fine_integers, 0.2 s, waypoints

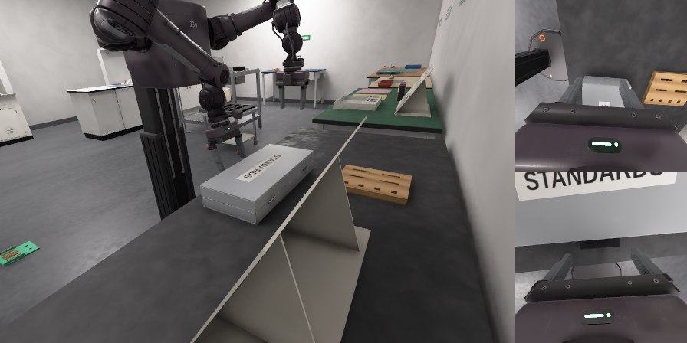R 367 -101 68, 26 1 -97, 0 -100 -1, 110. L 463 161 208, 0 0 -100, 100 0 0, 70. Base. Camera 877 -714 388, -50 76 -42, 84 54 -5
36722,-10060,6811,-31079,21,-4106,10986,46334,16118,20769,22221,22197,-5,6964,0,0,0

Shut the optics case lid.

35677,-9991,10698,-31083,2,-4116,11000,46324,16124,20770,22217,22193,-6,6964,5,5,-2
